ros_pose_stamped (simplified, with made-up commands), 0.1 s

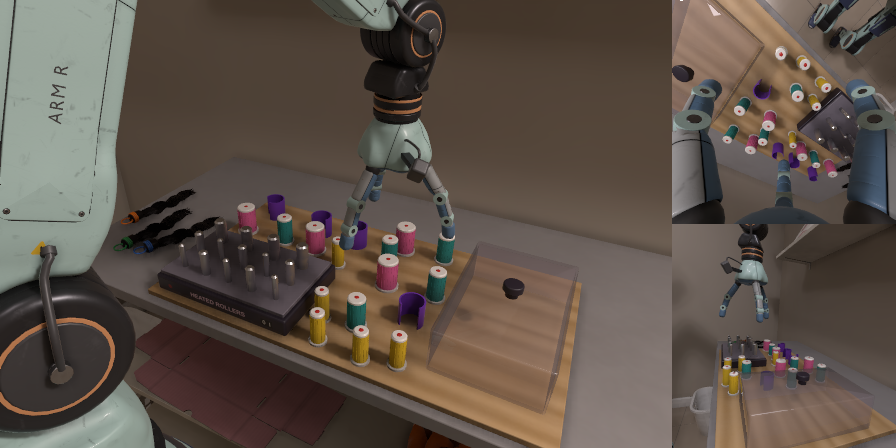R 354 -206 236, 0 0 -100, 0 100 0, 142, tips 0 -82 147, 71 41 147, -71 41 147. Base. Camera -225 -322 578, 81 27 -51, 32 -95 0
pose: {position: {x: 0.3545, y: -0.2061, z: 0.2360}, orientation: {x: 0.000, y: -1.000, z: 0.001, w: 0.000}}
gripper: {position: 0.1421}
thumb: {thumb_x: 0.0000, thumb_y: -0.0818, thumb_z: 0.1467}
index: {index_x: 0.0707, index_y: 0.0407, index_z: 0.1467}
middle: {middle_x: -0.0707, middle_y: 0.0408, middle_z: 0.1467}
base: {forward: 0.0000, left: 0.0000, turn_left: 0.000}

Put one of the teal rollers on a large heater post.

pose: {position: {x: 0.3536, y: -0.2073, z: 0.2360}, orientation: {x: 0.000, y: -1.000, z: 0.000, w: 0.000}}
base: {forward: 0.0067, left: 0.0143, turn_left: 0.000}
